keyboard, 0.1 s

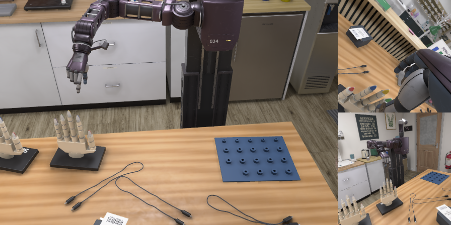R -315 688 991, -9 98 -17, -10 -18 -98, 42, tips 13 2 104, 13 76 105, 5 37 62, -8 34 55, -18 33 50. Base. Camera 1877, 0 63 77, 100 0 0

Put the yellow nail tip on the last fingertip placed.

esc
